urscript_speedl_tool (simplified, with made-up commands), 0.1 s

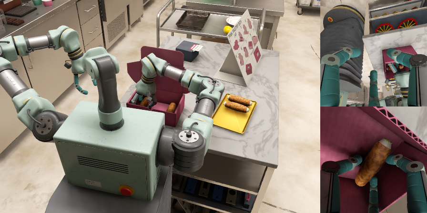R -88 840 1070, -21 97 7, -92 -23 32, 55, tips 0 -35 147, 31 18 147, -31 18 147. L -293 708 1023, 33 94 -11, 0 11 99, 60, tips 0 38 146, 33 -19 147, -33 -19 147. Base. Camera 867, 0 62 78, 100 0 0

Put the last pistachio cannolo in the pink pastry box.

right: speedl(in_tool([-0.001, 0.000, -0.085, 0.00, 0.00, 0.00]), a=5)
right: rq_move(157)
right: set_thumb([0.000, 0.000, 0.000])
right: set_index([0.000, 0.000, 0.000])
right: set_middle([0.000, 0.000, 0.000])
left: speedl(in_tool([0.000, 0.000, 0.000, 0.00, 0.00, 0.00]), a=5)
left: rq_move(146)
left: set_thumb([0.000, 0.000, 0.000])
left: set_index([0.000, 0.000, 0.000])
left: set_middle([0.000, 0.000, 0.000])
set_base([0.000, 0.000, 0.00])
